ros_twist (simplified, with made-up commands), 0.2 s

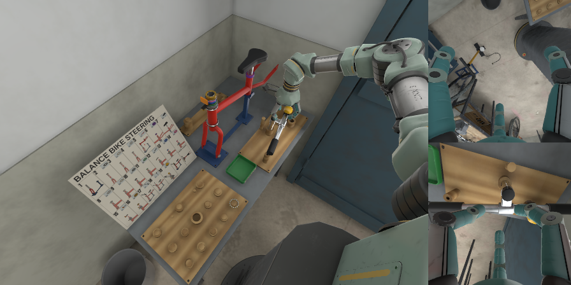R 385 -626 182, 0 0 -100, -35 -94 0, 54, tips 0 -35 146, 30 17 147, -31 18 146. L 408 348 594, 0 0 -100, 0 -100 0, 142, tips 0 82 147, 71 -41 147, -71 -41 147. Base. Camera 246 47 897, 34 -45 -82, -82 -57 -3

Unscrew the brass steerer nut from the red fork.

right_twist: {linear: {x: 0.027, y: 0.200, z: 0.056}, angular: {x: 0.00, y: 0.00, z: 0.00}}
right_gripper: {position: 0.054}
right_thumb: {thumb_x: 0.000, thumb_y: 0.000, thumb_z: 0.000}
right_index: {index_x: 0.000, index_y: 0.000, index_z: 0.000}
right_middle: {middle_x: 0.000, middle_y: 0.000, middle_z: 0.000}
left_twist: {linear: {x: 0.000, y: 0.000, z: 0.000}, angular: {x: 0.00, y: 0.00, z: 0.00}}
left_gripper: {position: 0.142}
left_thumb: {thumb_x: 0.000, thumb_y: 0.000, thumb_z: 0.000}
left_index: {index_x: 0.000, index_y: 0.000, index_z: 0.000}
left_middle: {middle_x: 0.000, middle_y: 0.000, middle_z: 0.000}
cmd_vel: {linear: {x: 0.000, y: 0.000}, angular: {z: 0.00}}
